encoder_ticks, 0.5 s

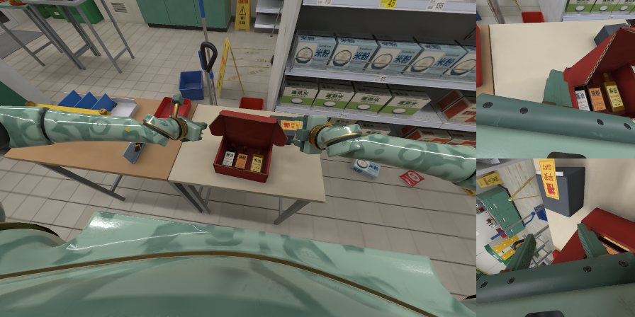R joints 70 51 -94 119 35 -61 7, 502 -148 1014, 70 29 -65, -66 -8 -75, 70. L joints 76 57 -107 117 23 -46 89, 501 192 993, 71 -32 -63, -41 -91 0, 0. Torso joints 430. Base. Camera 104 9 1451, 51 6 -86, 13 -99 0
2844,2624,976,3404,2450,1356,2127,70,2918,2694,834,3379,2312,1527,3066,0,430,0,0,2048

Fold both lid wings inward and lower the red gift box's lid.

2815,2578,987,3430,2414,1223,2208,70,2913,2687,834,3392,2310,1523,3060,0,430,0,0,2048
